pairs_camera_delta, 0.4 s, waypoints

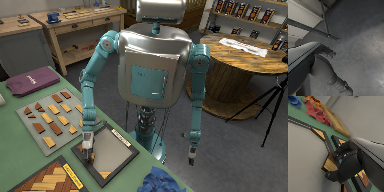R -297 327 879, -6 89 46, 5 46 -89, 45, tips 15 17 124, 24 77 125, 6 77 126. L 359 449 1200, 25 51 82, 22 -86 47, 96, tips 15 12 123, 21 -106 124, 4 -106 125. Base. Camera 1680, 7 -75 -66

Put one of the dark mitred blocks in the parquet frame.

R: position x=+1 y=-13 z=-7 rotation rx=+13.2 ry=+0.6 rz=+0.8 grip=-1 thumb thumb_x=+0 thumb_y=+0 thumb_z=+0 index index_x=+0 index_y=+0 index_z=+0 middle middle_x=+0 middle_y=+0 middle_z=+0 | base forward=+0 left=+0 turn_left=+0.0
